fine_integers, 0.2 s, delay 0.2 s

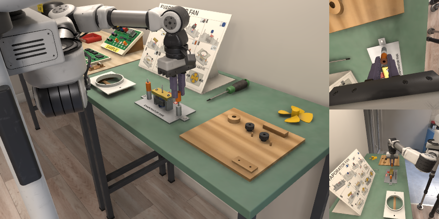R 591 30 78, 0 0 -100, -100 -6 0, 17. Base. Camera 96 -648 483, 48 73 -48, 82 -57 -6
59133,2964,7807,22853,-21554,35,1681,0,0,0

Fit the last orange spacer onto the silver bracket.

59135,2957,6799,22855,-21552,42,1091,-2,3,0
